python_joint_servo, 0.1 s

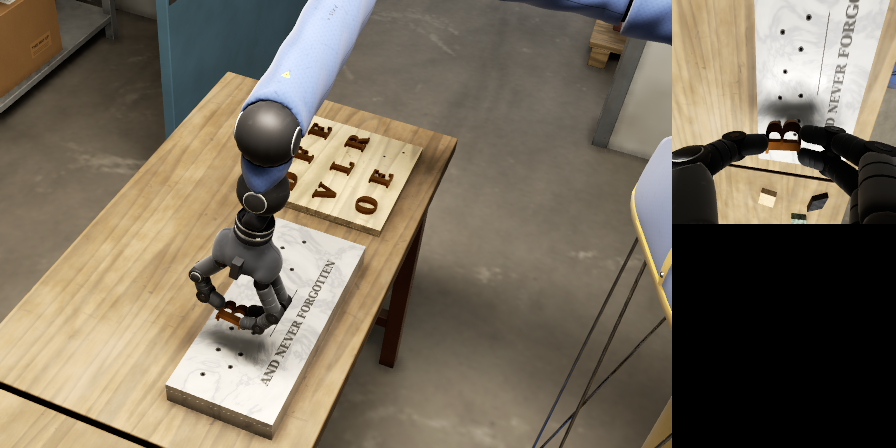R joints 92 20 -107 94 -69 -7 4, 813 12 114, 16 5 -99, -93 35 -13, 34, tips 0 -30 159, 15 27 161, -15 28 161. Torso joints 810. Base. Camera 715 916 1182, -4 -73 -69, -100 -2 8
arm.servo_j([1.614, 0.343, -1.862, 1.642, -1.198, -0.123, 0.077])
arm.gripper.move(0.034)
arm.move_thumb(0.000, -0.030, 0.159)
arm.move_index(0.015, 0.027, 0.161)
arm.move_middle(-0.015, 0.028, 0.161)
torso.move(0.810)
base.move(0.000, 0.000, 0.000)

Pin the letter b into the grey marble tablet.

arm.servo_j([1.628, 0.224, -1.890, 1.463, -1.238, 0.040, 0.032])
arm.gripper.move(0.020)
arm.move_thumb(0.000, -0.023, 0.155)
arm.move_index(0.015, 0.020, 0.158)
arm.move_middle(-0.015, 0.021, 0.159)
torso.move(0.801)
